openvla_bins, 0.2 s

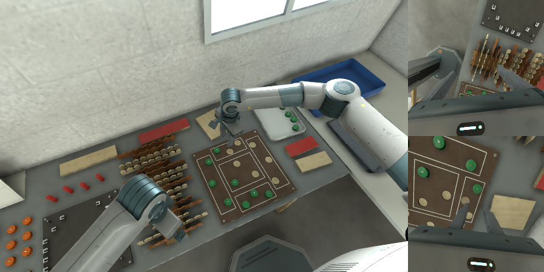R 101 15 957, 3 53 85, -54 -71 46, 45. L -109 254 626, 3 53 85, -76 -54 36, 128. Base. Camera 880, -3 -53 -85

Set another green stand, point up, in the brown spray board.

159 109 139 128 130 132 89 128 128 128 128 128 128 255 128 128 128
